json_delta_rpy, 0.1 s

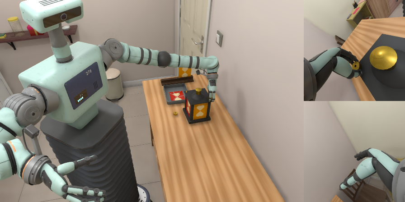R 447 -339 582, 61 74 -27, 77 -63 1, 81, tips 13 -10 103, 18 89 104, 3 90 105. L 465 530 176, 0 0 -100, -51 86 0, 21, tips 13 -23 104, 20 -57 105, 5 -56 105. Base. Camera 709 -502 1008, -41 65 -63, 87 49 -6

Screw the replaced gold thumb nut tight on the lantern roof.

{"left": {"grip": 0.08, "thumb": {"thumb_x": -1.1, "thumb_y": 5.5, "thumb_z": 0.8}, "index": {"index_x": -0.3, "index_y": -1.8, "index_z": 0.1}, "middle": {"middle_x": -0.1, "middle_y": -2.2, "middle_z": -0.1}}}
